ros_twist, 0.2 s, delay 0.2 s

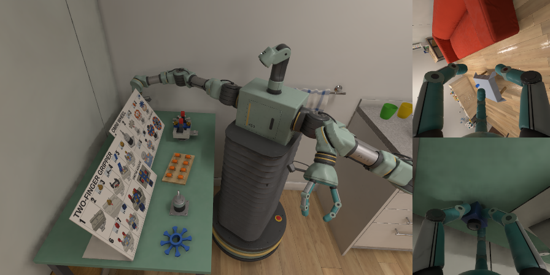R 200 -834 827, 20 -10 -98, 74 66 8, 32, tips 0 -31 146, 7 4 146, -28 17 146. L 458 341 1100, 68 20 -70, -55 -50 -67, 59, tips 0 38 146, 32 -19 147, -32 -19 147. Base. Camera 990 316 1711, -64 -45 -62, -60 80 3

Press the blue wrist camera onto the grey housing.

right_twist: {linear: {x: -0.001, y: -0.009, z: 0.096}, angular: {x: -0.03, y: -0.01, z: 0.00}}
right_gripper: {position: 0.017}
right_thumb: {thumb_x: 0.000, thumb_y: 0.000, thumb_z: 0.000}
right_index: {index_x: 0.000, index_y: 0.000, index_z: 0.000}
right_middle: {middle_x: 0.005, middle_y: 0.000, middle_z: -0.005}
left_twist: {linear: {x: 0.000, y: 0.000, z: 0.000}, angular: {x: 0.00, y: 0.00, z: 0.00}}
left_gripper: {position: 0.060}
left_thumb: {thumb_x: 0.000, thumb_y: 0.000, thumb_z: 0.000}
left_index: {index_x: 0.000, index_y: 0.000, index_z: 0.000}
left_middle: {middle_x: 0.000, middle_y: 0.000, middle_z: 0.000}
cmd_vel: {linear: {x: 0.000, y: 0.000}, angular: {z: 0.00}}
